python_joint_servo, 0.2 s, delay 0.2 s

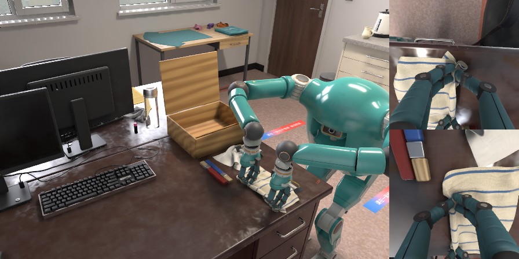R joints 119 46 -82 87 95 -84 -115, 556 -56 20, 0 0 -100, -100 -2 0, 0, tips 0 -8 146, 12 5 147, -12 7 147. L joints 122 54 -88 91 -82 79 63, 557 100 22, 0 0 -100, 100 0 0, 0, tips 0 9 146, 12 -6 147, -12 -8 146. Torso joints 324. Base. Camera 1256 599 810, -48 -72 -51, -83 55 1
right.servo_j([2.079, 0.807, -1.433, 1.514, 1.654, -1.464, -2.004])
right.gripper.move(0.000)
right.move_thumb(0.000, -0.008, 0.146)
right.move_index(0.012, 0.005, 0.147)
right.move_middle(-0.012, 0.007, 0.147)
left.servo_j([2.129, 0.935, -1.538, 1.590, -1.427, 1.387, 1.108])
left.gripper.move(0.000)
left.move_thumb(0.000, 0.009, 0.146)
left.move_index(0.012, -0.006, 0.147)
left.move_middle(-0.012, -0.008, 0.146)
torso.move(0.324)
base.move(0.000, 0.000, 0.000)

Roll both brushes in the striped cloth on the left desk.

right.servo_j([2.078, 0.809, -1.433, 1.517, 1.652, -1.463, -2.002])
right.gripper.move(0.034)
right.move_thumb(0.000, -0.028, 0.146)
right.move_index(0.012, 0.027, 0.146)
right.move_middle(-0.012, 0.027, 0.146)
left.servo_j([2.129, 0.936, -1.538, 1.591, -1.428, 1.386, 1.108])
left.gripper.move(0.034)
left.move_thumb(0.000, 0.028, 0.145)
left.move_index(0.012, -0.026, 0.146)
left.move_middle(-0.012, -0.026, 0.146)
